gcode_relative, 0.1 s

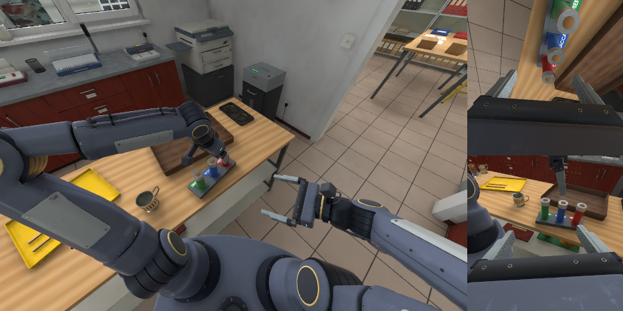R 269 -75 242, 31 88 -36, 95 -29 12, 110. L 408 142 232, 32 -5 -95, 41 91 9, 99. Base. Camera 46 11 686, 63 9 -77, 15 -99 0

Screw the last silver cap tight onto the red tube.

T2 G91 G1 X-2.8 Y0.4 Z1.1 A0.2 B-0.2 C0.0 S99.5
